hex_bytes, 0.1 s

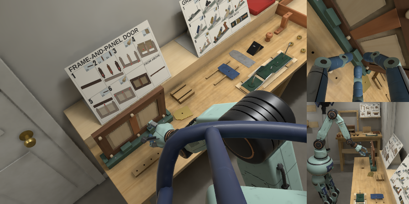R -88 879 455, -50 68 54, 43 -34 83, 24, tips 0 -20 147, 18 10 147, -17 10 147. Base. Camera 1890, -8 82 56, 100 10 0

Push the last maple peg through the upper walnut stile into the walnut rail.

7607D085E8C96B6818D4F800800800800800800800800800800800800
